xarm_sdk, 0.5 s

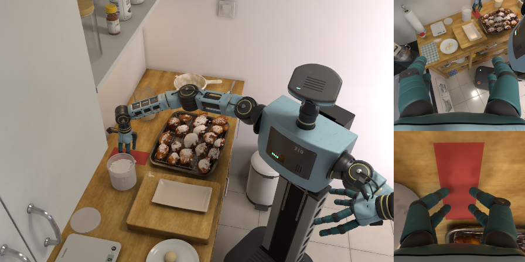R 381 -677 940, 0 1 -100, -83 -56 -1, 35, tips 19 -26 131, 19 25 131, -19 25 131, -19 -25 131. L 346 262 1384, 24 -73 -64, -97 -22 -11, 112, tips 19 66 131, 19 -66 131, -19 -66 131, -19 66 131. Base. Camera 1018 428 2219, -52 -52 -68, -72 69 1
right.set_servo_cartesian([381.0, -676.7, 939.9, -179.7, 0.4, -55.7])
right.set_gripper_position(263)
right.move_thumb(18.6, -25.6, 131.2)
right.move_index(18.6, 25.2, 131.3)
right.move_middle(-18.6, 25.1, 131.3)
right.move_ring(-18.6, -25.1, 131.3)
left.set_servo_cartesian([345.9, 262.2, 1383.6, -170.0, -49.7, -85.0])
left.set_gripper_position(850)
left.move_thumb(18.6, 66.1, 131.0)
left.move_index(18.6, -66.2, 131.0)
left.move_middle(-18.6, -66.2, 131.0)
left.move_ring(-18.6, 66.2, 131.0)
base.move(0.0, 0.0, 0.0)

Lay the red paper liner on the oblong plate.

right.set_servo_cartesian([381.4, -677.8, 914.5, -179.9, -0.1, -55.7])
right.set_gripper_position(266)
right.move_thumb(18.6, -25.2, 131.2)
right.move_index(18.6, 25.4, 131.4)
right.move_middle(-18.6, 25.3, 131.4)
right.move_ring(-18.6, -25.4, 131.4)
left.set_servo_cartesian([345.5, 262.3, 1383.5, -169.9, -49.7, -85.1])
base.move(0.1, 0.0, 0.0)
